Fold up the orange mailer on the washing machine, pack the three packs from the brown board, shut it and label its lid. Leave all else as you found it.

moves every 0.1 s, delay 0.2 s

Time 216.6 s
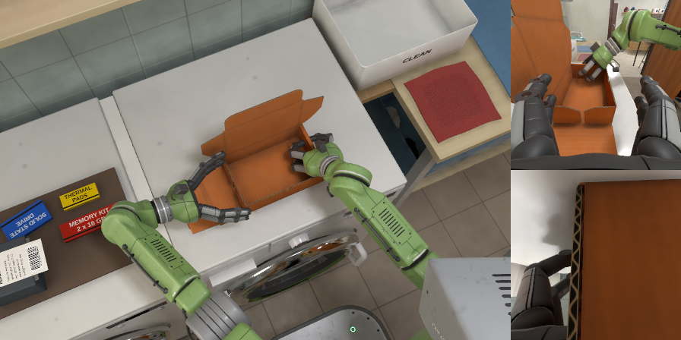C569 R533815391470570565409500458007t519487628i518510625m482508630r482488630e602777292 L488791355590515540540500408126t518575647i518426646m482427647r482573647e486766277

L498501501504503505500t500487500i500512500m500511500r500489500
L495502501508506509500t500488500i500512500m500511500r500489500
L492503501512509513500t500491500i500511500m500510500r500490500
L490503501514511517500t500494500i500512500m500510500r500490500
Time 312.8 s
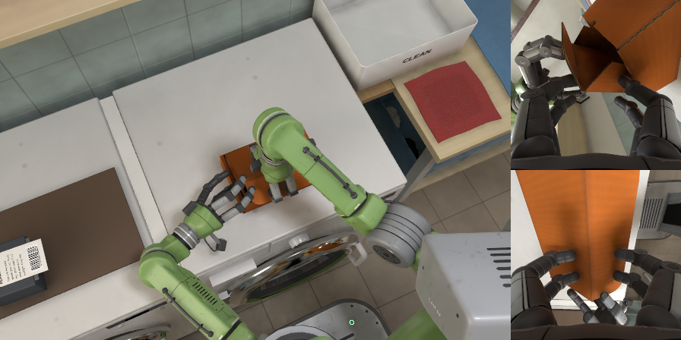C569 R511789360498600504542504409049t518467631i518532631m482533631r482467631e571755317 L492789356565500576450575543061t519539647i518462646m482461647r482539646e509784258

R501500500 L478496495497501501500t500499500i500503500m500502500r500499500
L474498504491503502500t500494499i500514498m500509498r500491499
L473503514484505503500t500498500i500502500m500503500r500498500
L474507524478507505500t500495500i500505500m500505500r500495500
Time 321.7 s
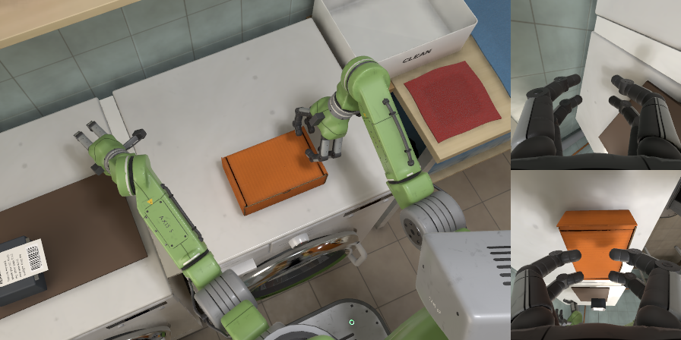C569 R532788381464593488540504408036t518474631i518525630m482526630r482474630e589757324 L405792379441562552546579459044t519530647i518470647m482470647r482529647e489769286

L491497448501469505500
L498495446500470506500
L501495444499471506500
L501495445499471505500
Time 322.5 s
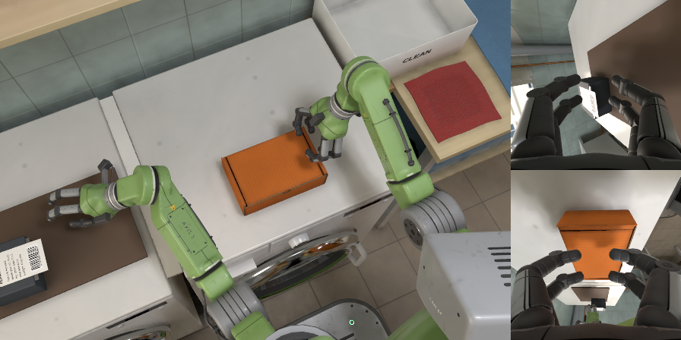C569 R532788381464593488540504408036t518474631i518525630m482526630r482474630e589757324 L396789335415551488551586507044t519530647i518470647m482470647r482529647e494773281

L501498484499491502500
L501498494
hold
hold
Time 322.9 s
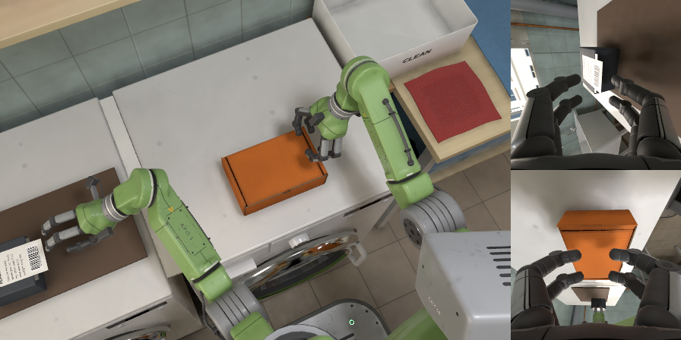C569 R532788381464593488540504408036t518474631i518525630m482526630r482474630e589757324 L396788321418547468544588517044t519530647i518470647m482470647r482529647e494773281

hold
hold
L498503498500500501500t500494500i500505500m500505500r500495500e500495499
L494508497499500503500e499496499
L490514495498500505500t500494500i500505500m500505500r500495500e498500499
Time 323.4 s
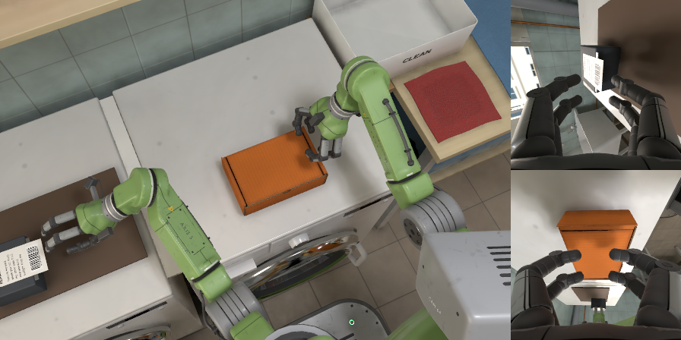C569 R532788381464593488540504408036t518474631i518525630m482526630r482474630e589757324 L396788321418547467544588517044t519530647i518470647m482470647r482529647e494773281

L487518493498500506500t500494500i500505500m500505500r500495500e497504499
L485516493498500506500t500494500i500505500m500505500r500495500e496503499
L485513493498500505500t500494500i500505500m500505500r500495500e495502500
L487507494498501504500t500494500i500505500m500505500r500495500
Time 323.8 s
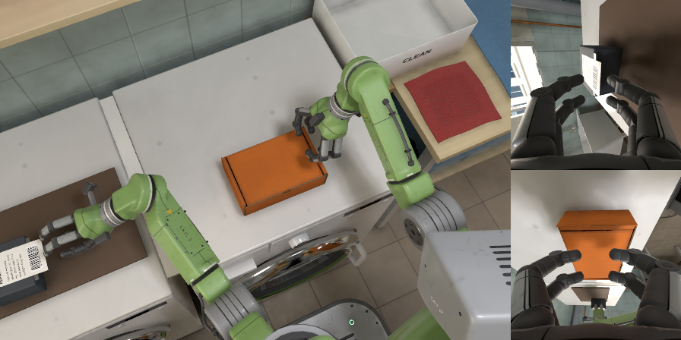C569 R532788381464593488540504408036t518474631i518525630m482526630r482474630e589757324 L392794320415541466538591515032t519523647i518475646m482476647r482524647e493773280

L490503495499501503500t500494500i500505500m500505500r500495500
L494500496t500494500i500505500m500505500r500495500
R501499499 L497500497500500501500t500494500i500505500m500505500r500495500
Lt500494500i500505500m500505500r500495500
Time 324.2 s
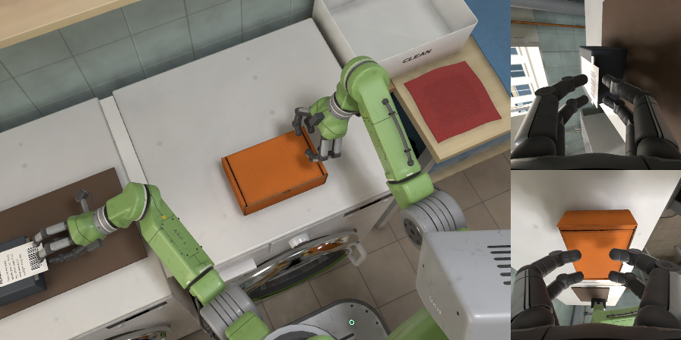C569 R532788381464593488540504408036t518474631i518525630m482526630r482474630e589757324 L386797317413535465533594513018t519515647i518481647m482481647r482518647e491774280

Lt500494500i500505500m500505500r500495500
Lt500494500i500505500m500505500r500495500
Li500505500m500505500r500495500
Li500505500m500506500r500495500
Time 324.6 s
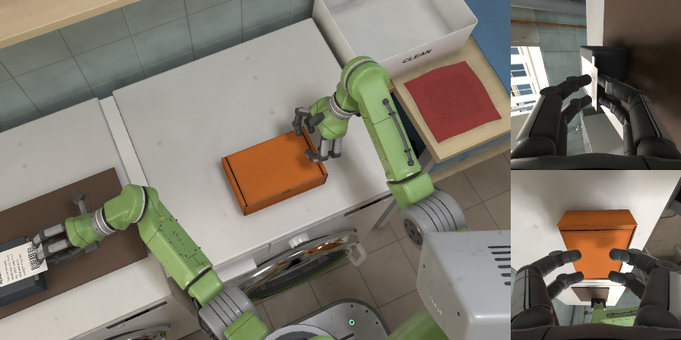C569 R532788381464593488540504408036t518474631i518525630m482526630r482474630e589757324 L385798317413535465532594513005t519508647i518487647m482487647r482513647e491774280

Li500505500m500506500r500495500
Lt500497499i500503499m500503499r500498499
Lt500493497i500507497m500507497r500494497
Lt500489495i500511494m500511494r500490494
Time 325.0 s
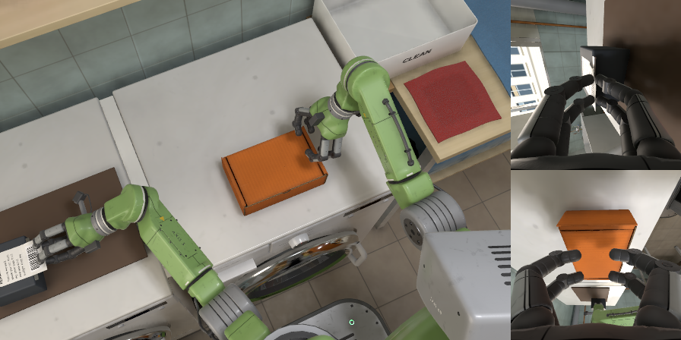C569 R532788381464593488540504408036t518474631i518525630m482526630r482474630e589757324 L385798317413535465532594513000t519506648i518490647m482492647r482507647e491774280

Lt500489494i500513493m500513493r500488494
hold
Lt500490495
L502498500
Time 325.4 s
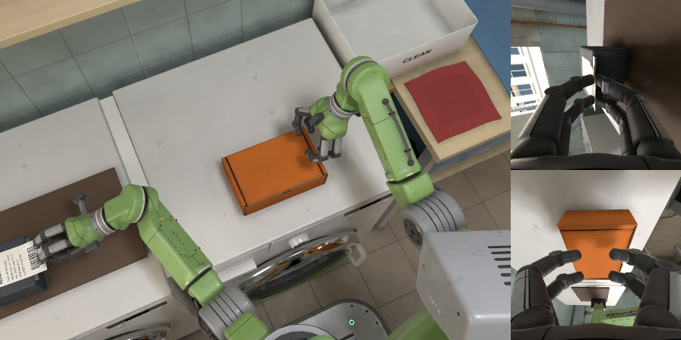C569 R532788381464593488540504408036t518474631i518525630m482526630r482474630e589757324 L385798317413534465532594513000t519504647i518491646m482493647r482506646e491774280

L504497501r500490496
L508495502
L512492503
L515487505501500499500
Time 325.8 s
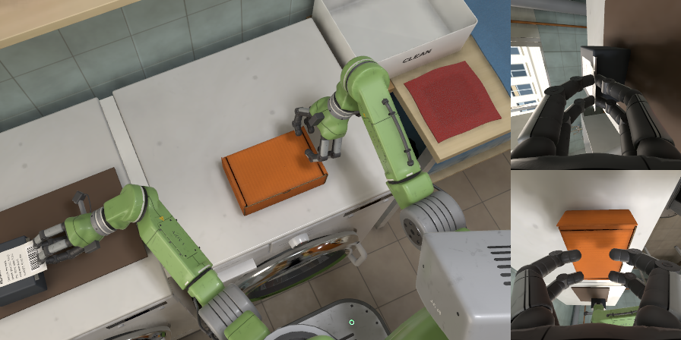C569 R532788381464593488540504408036t518474631i518525630m482526630r482474630e589757324 L385797317413534465532594513000t519503646i518492646m482493646r482505645e491773280

L518481506501500498500
L520474507501500496500
L522468507502499494500
L522464511503502493500
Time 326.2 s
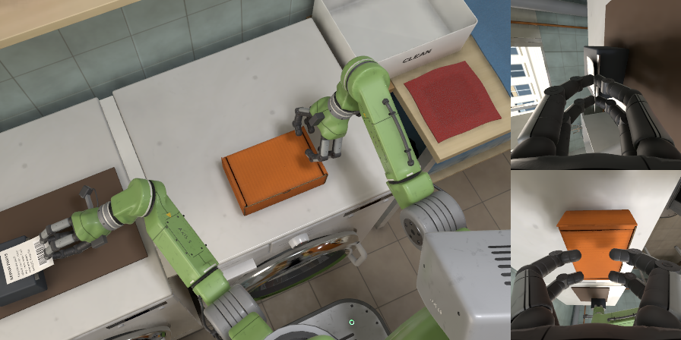C569 R532788381464593488540504408036t518474631i518525630m482526630r482474630e589757324 L391793319413536466534593513000t519503646i518491646m482493646r482505645e494774280

L521465517502506492500
L518472527501513491500
L514484539501521490500
L510493546500528490500
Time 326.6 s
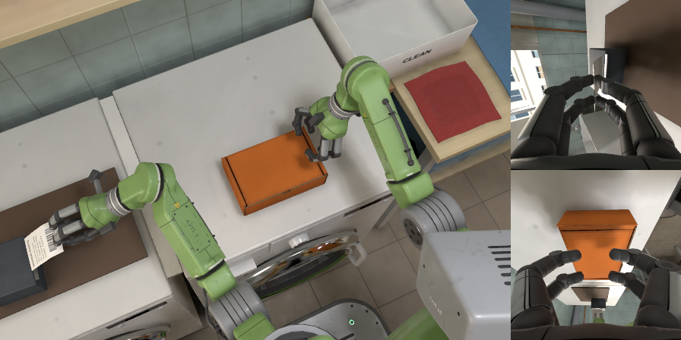C569 R532788381464593488540504408036t518474631i518525630m482526630r482474630e589757324 L400780324416545471543589514000t519503646i518491646m482493646r482505645e495771282

L508497549500531490500
L509498550500532490500
L510498549500532491500
L515499544500532492500
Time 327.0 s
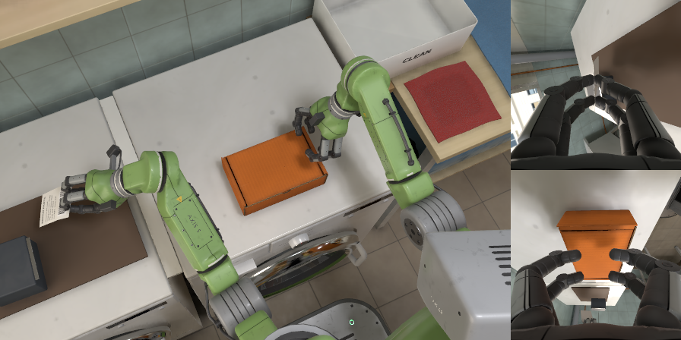C569 R532788381464593488540504408036t518474631i518525630m482526630r482474630e589757324 L404776343418557501557582496000t519503646i518491646m482493646r482505645e495768283

L522499538499533493500
L529499533498533494500
L533499529497533495500
L534498527497534496500
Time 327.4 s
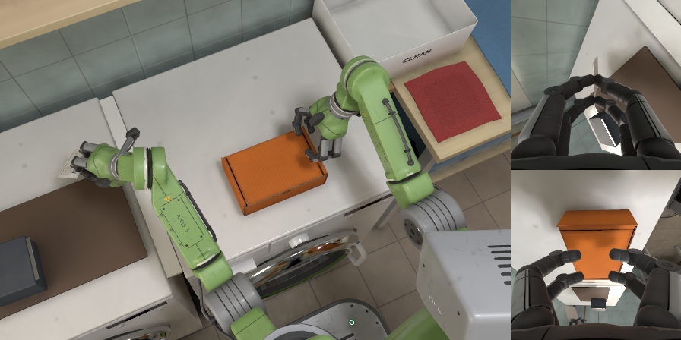C569 R532788381464593488540504408036t518474631i518525630m482526630r482474630e589757324 L411776363434567534558574468000t519503646i518491646m482493646r482505645e493766284

L535499526497534496500
L536500522498533497500
L538499517499533497500
L540500511500534498500
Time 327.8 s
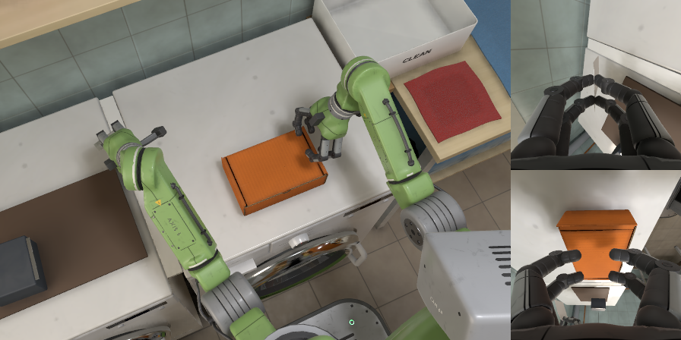C569 R532788381464593488540504408036t518474631i518525630m482526630r482474630e589757324 L426776376460572556540569440000t519503646i518491646m482493646r482505645e492764285

L541499505501534499500
L542500501502534499500
L543500501502533499500
L542501499502533499500
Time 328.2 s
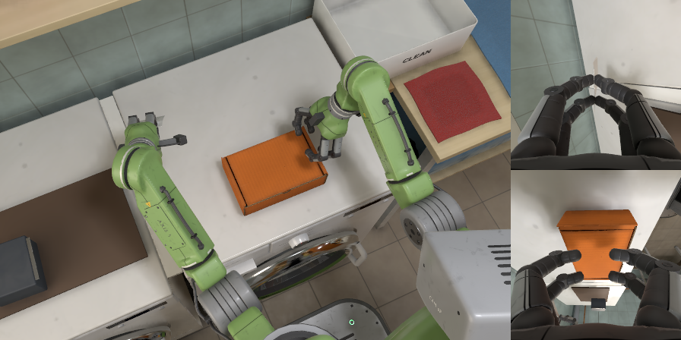C569 R532788381464593488540504408036t518474631i518525630m482526630r482474630e589757324 L443776382491573568509568428000t519503646i518491646m482493646r482505645e491763284

L541501494503533498500
L539500486504533497500
L538500478504532496500
L537501473504532495500
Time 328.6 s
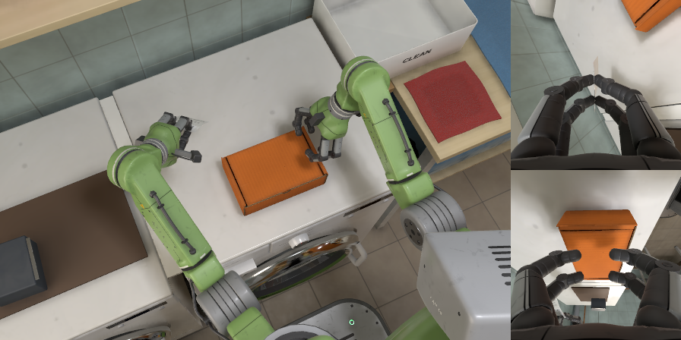C569 R532788381464593488540504408036t518474631i518525630m482526630r482474630e589757324 L461776382524571567476571434000t519503646i518491646m482493646r482505645e490762284

L536501471504532495500
L536502472504531495500
L537502475504529495500
L539502484503523495500
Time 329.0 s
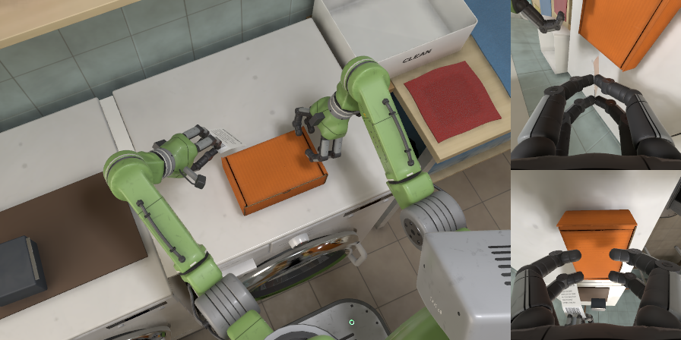C569 R532788381464593488540504408036t518474631i518525630m482526630r482474630e589757324 L478776372555564553454576455000t519503646i518491646m482493646r482505645e490761283

L541503495502515496500
L542504505501509497500
L541505512
L535504513500501498500
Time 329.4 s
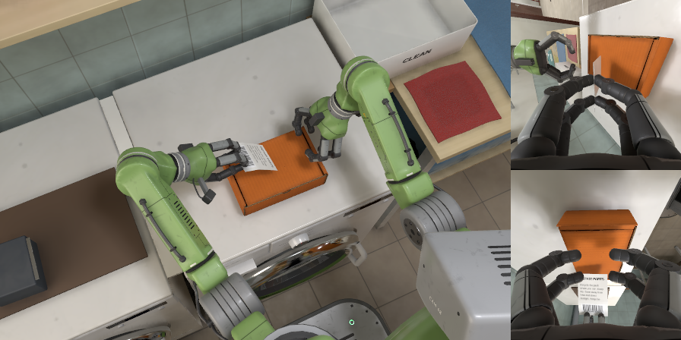C569 R532788381464593488540504408036t518474631i518525630m482526630r482474630e589757324 L494776365573558535447581475000t519503646i518491646m482493646r482505645e493760283

L527503510
L516501506
L507500502501500499500
hold
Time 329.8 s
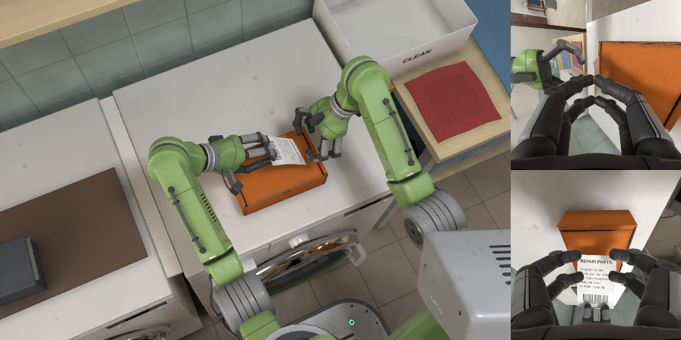C569 R532788381464593488540504408036t518474631i518525630m482526630r482474630e589757324 L509778370576556533448583477000t519503646i518491646m482493646r482505645e498762285

hold
hold
R498501498 L500502499
R495504497 L500504499500499501500
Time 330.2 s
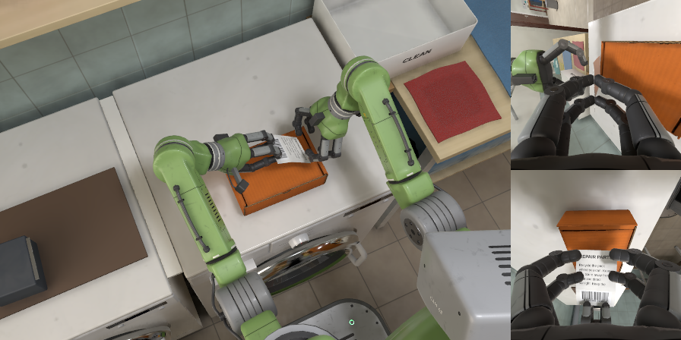C569 R532788381464593488540504408036t518474631i518525630m482526630r482474630e589757324 L510778371576556533449583478000t519503646i518491646m482493646r482505645e498763285

R490507495500499500500 L499508499
R487509494 L499510498499500501500
R486510494 L497512497499500502500
R486510493 L495512497499500503500
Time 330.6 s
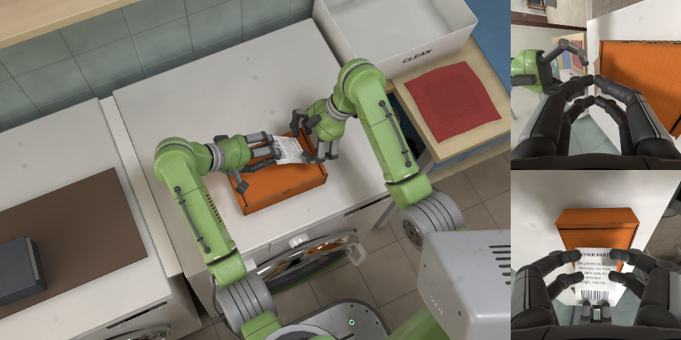C569 R530790380464593488540504408036t518474631i518525630m482526630r482474630e589758324 L510780371576556534448583477000t519503646i518491646m482493646r482505645e499764284

R488510493 L492513496499500504500
R488510494 L491513495498500505500
R489510494501500498500 L491514494497500506500
R489510494502500496500 L492514495497500506500
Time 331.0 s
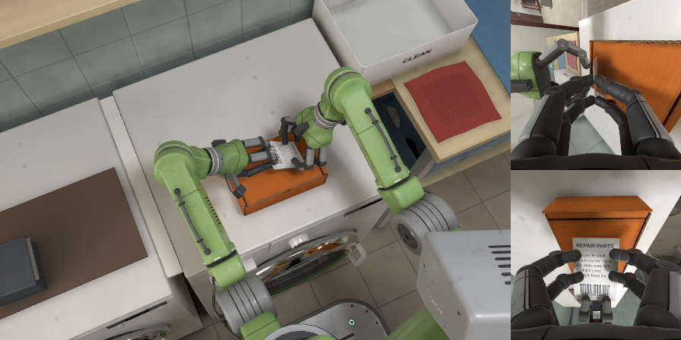C569 R524794377465593488540503409036t518474631i518525630m482526630r482474630e587760323 L508786370574559532446580476000t519503646i518491646m482493646r482505645e499765284

R490511494502500496500 L494512497498500505500
R492511495502500497500 L497508498499500504500
R495511497502500497500 L499505498499500503500
R497509498
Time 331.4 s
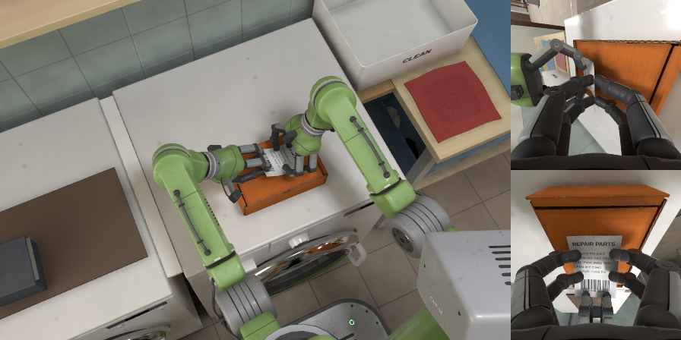C569 R520799375469594490541503409036t518474631i518525630m482526630r482474630e584762323 L504792369569566530440575473000t519503646i518491646m482493646r482505645e498765284

R499508498 Lt500492496i500514494r500492496
R500507499
R500506499500500499500i500501502
hold
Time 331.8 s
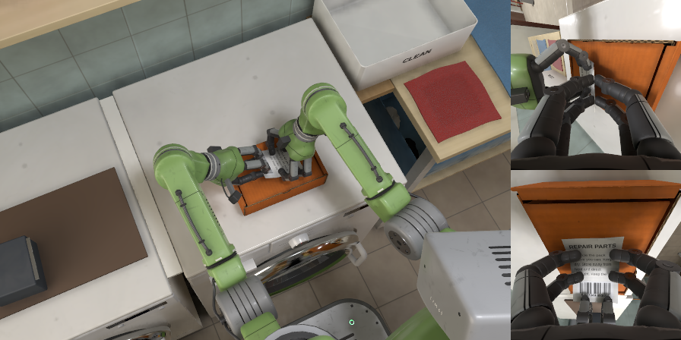C569 R518802375471595491541504409036t518474630i518525629m482526630r482474630e583763322 L504793368567568530438573473000t519503646i518491646m482493646r482505645e499766284

Rt501500501i500501503
hold
Ri500501504 Lt500493497i500510496m500509496r500494498
Lt500498499i500503499m500503499r500498499
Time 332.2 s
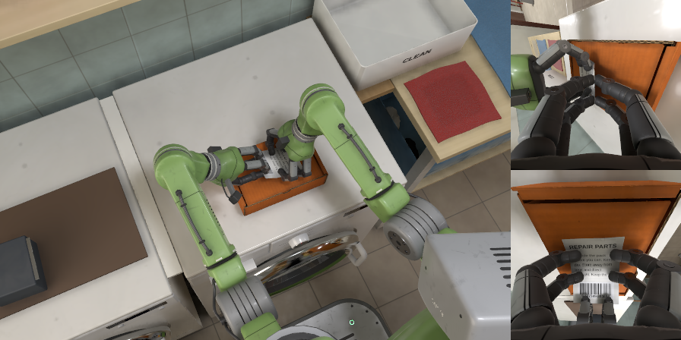C569 R518802375473596492541504409036t518474630i518526629m482526630r482474630e582763322 L504793368567568530438573473000t519503646i518492646m482493646r482505645e499766284

L501499500499500501500t500501500i500499500m500499500r500501500
R501506498i500501504 L502499500499500502500t500501500i500499500m500499500r500501500
Rt500499501 L502499501499500503500t500502500i500498500m500498500r500502500
Rt500499502i500502505 L502500501499500503500t500503500i500497500m500497500r500503500
